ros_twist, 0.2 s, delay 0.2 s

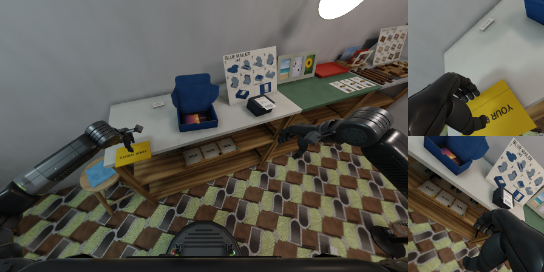R 382 -320 972, -7 -2 -100, 96 26 -7, 60, tips 15 9 125, 21 84 125, 4 84 125, -13 85 121, -28 87 109. L 471 346 867, -1 1 -100, -94 -35 1, 40, tips 15 -19 124, 21 -74 125, 4 -74 125, -12 -75 122, -28 -77 109. Base. Head 0 48. Camera 85 0 1394, 65 0 -76, 0 -100 0

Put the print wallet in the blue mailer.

right_twist: {linear: {x: -0.002, y: 0.000, z: 0.001}, angular: {x: 0.00, y: 0.00, z: 0.00}}
right_gripper: {position: 0.060}
right_thumb: {thumb_x: 0.000, thumb_y: 0.000, thumb_z: 0.000}
right_index: {index_x: 0.000, index_y: 0.000, index_z: 0.000}
right_middle: {middle_x: 0.000, middle_y: 0.000, middle_z: 0.000}
right_ring: {ring_x: 0.000, ring_y: 0.000, ring_z: 0.000}
right_little: {little_x: 0.000, little_y: 0.000, little_z: 0.000}
left_twist: {linear: {x: -0.112, y: -0.033, z: -0.017}, angular: {x: 0.23, y: -0.63, z: -0.01}}
left_gripper: {position: 0.040}
left_thumb: {thumb_x: 0.000, thumb_y: 0.000, thumb_z: 0.000}
left_index: {index_x: 0.000, index_y: 0.000, index_z: 0.000}
left_middle: {middle_x: 0.000, middle_y: 0.000, middle_z: 0.000}
left_ring: {ring_x: 0.000, ring_y: 0.000, ring_z: 0.000}
left_little: {little_x: 0.000, little_y: 0.000, little_z: 0.000}
cmd_vel: {linear: {x: 0.000, y: 0.000}, angular: {z: 0.00}}
head: {pan: 0.00, tilt: 0.00}
